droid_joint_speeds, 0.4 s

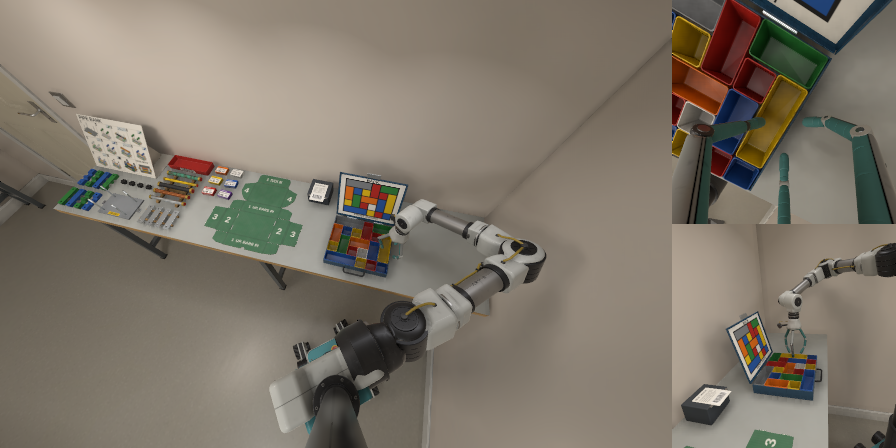R joints 66 92 -92 105 -95 63 -37, 347 -474 906, 3 3 -100, -64 -77 -4, 65, tips 0 -39 199, 34 19 199, -33 20 199. Torso joints 471. Base. Head -25 60. Camera 35 -41 1979, 45 -21 -87, -43 -90 -1

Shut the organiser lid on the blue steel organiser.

[0.03, 0.04, 0.04, 0.04, 0.02, 0.07, -0.01, 0.63, 0.000, 0.000, 0.000, 0.000, 0.000, 0.000, 0.000, 0.000, 0.000, 0.000, 0.000, 0.000, 0.000, 0.00, 0.00]
